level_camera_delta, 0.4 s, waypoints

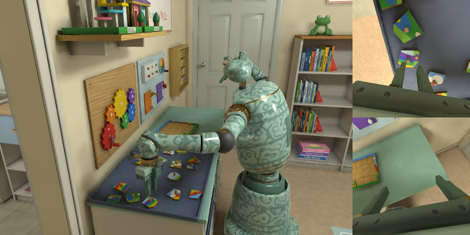R 345 388 1862, -51 83 24, 42 0 91, 110. L -108 616 849, 0 100 -1, 58 0 81, 26. Base. Camera 686, 0 34 94, 100 1 0

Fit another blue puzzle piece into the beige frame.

R500500500 L499508493499500500500 B500500500
